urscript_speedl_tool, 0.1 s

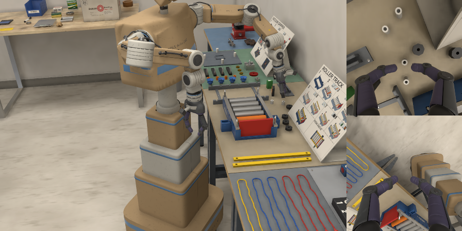R 45 810 1260, 0 100 0, -75 0 66, 27, tips 0 -22 146, 0 21 147. L 546 939 1774, 25 96 -9, -33 0 -95, 28, tips 0 22 130, 0 -22 130. Base. Camera 995, -3 50 86, 100 5 0

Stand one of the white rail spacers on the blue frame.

speedl(in_tool([0.000, 0.000, 0.000, 0.00, 0.00, 0.00]), a=5) # right
rq_move(200) # right
set_thumb([0.000, 0.000, 0.000]) # right
set_index([0.000, 0.000, 0.000]) # right
speedl(in_tool([-0.031, 0.003, 0.117, 0.00, 0.00, 0.00]), a=5) # left
rq_move(198) # left
set_thumb([0.000, 0.000, 0.000]) # left
set_index([0.000, 0.000, 0.000]) # left
set_base([0.000, 0.000, 0.00])
